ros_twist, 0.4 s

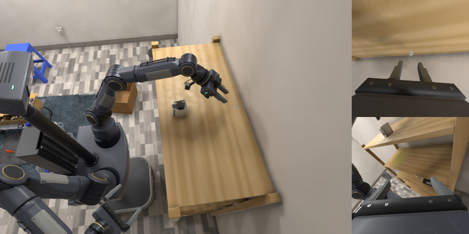R 247 -284 1252, 58 67 -46, 56 -74 -36, 110. L 695 65 1370, 72 -29 -64, 37 93 0, 40. Camera 421 -388 2034, 6 49 -87, 99 -13 0

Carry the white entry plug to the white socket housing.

right_twist: {linear: {x: 0.000, y: 0.000, z: 0.000}, angular: {x: 0.00, y: 0.00, z: 0.00}}
right_gripper: {position: 0.110}
left_twist: {linear: {x: 0.060, y: -0.025, z: -0.048}, angular: {x: 0.01, y: 0.00, z: 0.02}}
left_gripper: {position: 0.040}
